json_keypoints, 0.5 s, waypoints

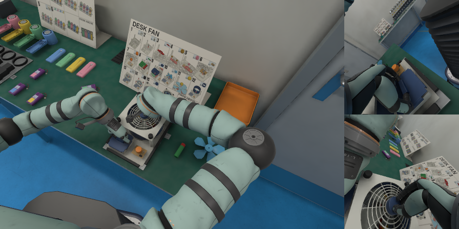R 522 -115 114, 0 0 -100, 85 53 0, 11, tips 13 27 104, 18 50 105, 3 51 105. L 418 -47 37, 0 0 -100, 29 96 0, 19, tips 14 -17 91, 14 -60 92, 5 -36 54. Base. Camera 127 -276 738, 54 7 -84, 19 -98 4
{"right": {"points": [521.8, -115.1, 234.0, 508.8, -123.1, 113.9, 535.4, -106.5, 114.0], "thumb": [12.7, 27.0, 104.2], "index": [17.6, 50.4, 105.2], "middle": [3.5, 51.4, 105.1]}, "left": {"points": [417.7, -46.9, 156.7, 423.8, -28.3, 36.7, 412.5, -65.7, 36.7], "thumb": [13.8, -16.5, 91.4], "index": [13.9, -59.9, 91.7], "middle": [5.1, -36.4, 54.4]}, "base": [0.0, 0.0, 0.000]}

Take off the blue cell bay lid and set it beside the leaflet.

{"right": {"points": [521.3, -115.8, 227.4, 512.9, -120.9, 107.4, 529.9, -110.3, 107.4], "thumb": [13.9, 38.1, 100.6], "index": [17.7, 44.4, 102.9], "middle": [3.5, 47.6, 103.6]}, "left": {"points": [409.2, -35.4, 205.0, 412.0, -24.0, 84.9, 406.2, -47.5, 85.0], "thumb": [16.1, -39.4, 81.1], "index": [18.2, -38.1, 80.2], "middle": [5.1, -36.9, 53.3]}}
